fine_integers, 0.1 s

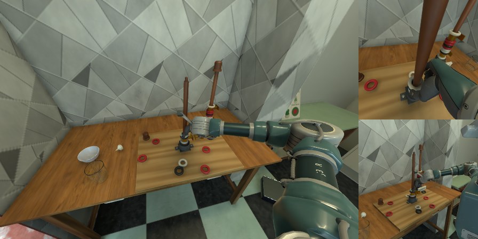R 589 -287 141, 36 32 -88, 66 -75 0, 29, tips 16 15 124, 15 75 125, 7 45 62, -10 43 56, -22 42 51. Base. Head -25 35. Camera 133 -42 610, 74 -34 -58, -42 -91 0
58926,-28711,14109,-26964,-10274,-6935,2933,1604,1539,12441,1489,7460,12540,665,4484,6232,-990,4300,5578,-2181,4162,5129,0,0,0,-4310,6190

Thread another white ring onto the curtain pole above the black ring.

58937,-28773,13983,-26969,-10273,-6932,1455,1549,1790,12441,1489,7311,12540,665,4487,6224,-1004,4280,5572,-2145,4163,5139,-3,-6,0,-4305,6192
